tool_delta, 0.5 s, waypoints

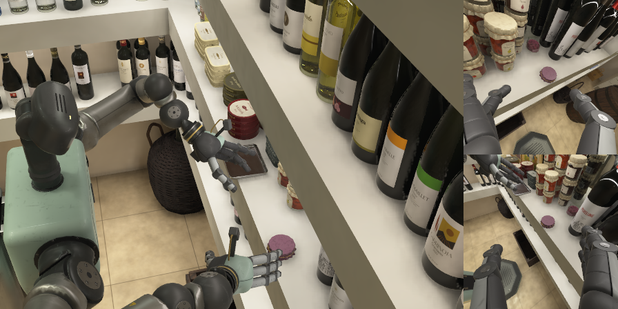R 40 951 761, 27 57 78, 96 -12 -24, 126, tips 0 -75 145, 23 74 147, 0 74 147, -23 74 147. L 34 1001 1075, 72 55 -41, -32 -26 -91, 99, tips 0 59 145, 23 -103 129, 0 -58 147, -23 -103 129. Camera 1148, 1 65 76, 100 -2 0

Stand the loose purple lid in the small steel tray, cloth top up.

R499500498500500500500 L494584592538485509501t500500500i500501500m500500500r500501500
